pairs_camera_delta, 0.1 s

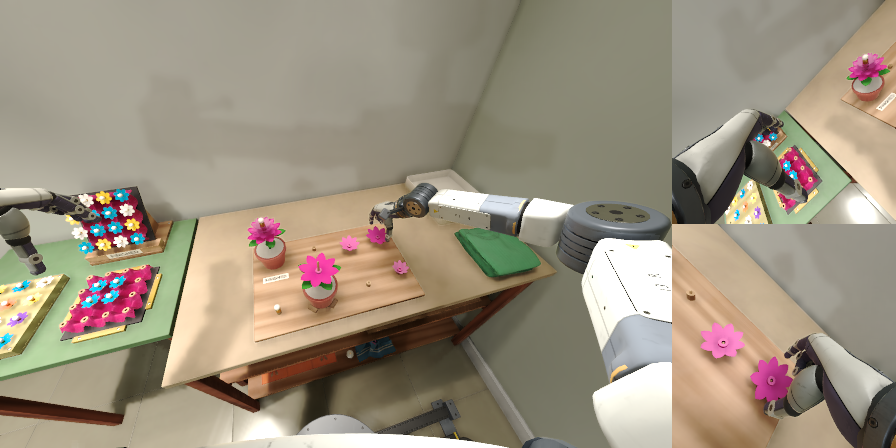R 151 19 780, -5 73 69, -48 -62 62, 52, tips 15 1 125, 15 93 125, 6 43 74, -10 40 66, -21 39 60. L -483 29 402, 0 71 71, 2 71 -71, 96, tips 15 12 123, 21 -106 124, 4 -106 125, -13 -107 122, -28 -104 102. Base. Head -1 45. Camera 639, 0 -71 -71

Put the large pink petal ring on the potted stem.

R: position x=+0 y=+1 z=+1 rotation rx=+0.0 ry=+0.2 rz=+0.2 grip=-1 thumb thumb_x=+0 thumb_y=+0 thumb_z=+0 index index_x=-1 index_y=+0 index_z=+0 middle middle_x=+0 middle_y=+0 middle_z=+0 ring ring_x=+0 ring_y=+0 ring_z=+0 little little_x=+0 little_y=+0 little_z=+0 | L: position x=+0 y=+0 z=+0 | base forward=+0 left=+0 turn_left=+0.0 | head pan=+0.1 tilt=+0.0
